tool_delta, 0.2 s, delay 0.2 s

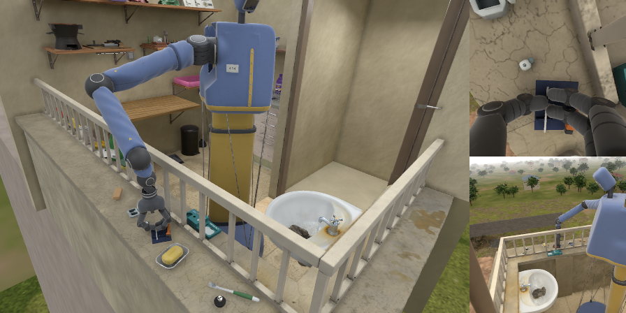R -309 856 994, 7 100 2, 95 -7 32, 0, tips 0 -11 158, 15 9 159, -15 8 159. Base. Camera 1693, 2 43 90, 100 -5 0

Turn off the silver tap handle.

R500500500500500500506t500496501i500505501m500505501 B500500500
